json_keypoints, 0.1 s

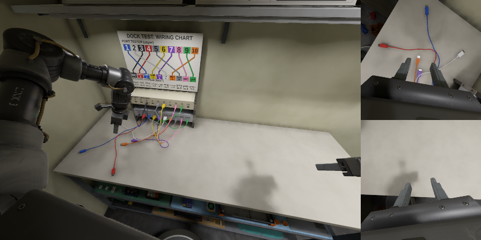R 473 -399 244, 41 14 -90, 34 -94 1, 50. L 486 488 155, -18 34 -92, 89 45 -1, 50. Base. Camera 129 24 656, 70 21 -69, 29 -96 0
{"right": {"points": [423.9, -416.3, 352.5, 461.1, -366.3, 244.1, 485.0, -432.2, 244.6]}, "left": {"points": [506.8, 447.3, 266.0, 516.7, 503.6, 154.8, 454.3, 472.3, 155.3]}, "base": [0.0, 0.0, 0.000]}

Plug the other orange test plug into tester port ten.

{"right": {"points": [424.0, -416.6, 352.3, 461.1, -366.7, 243.9, 485.0, -432.6, 244.4]}, "left": {"points": [506.3, 447.2, 229.0, 516.9, 503.4, 117.8, 454.3, 472.4, 118.1]}, "base": [0.1, 0.0, 0.000]}
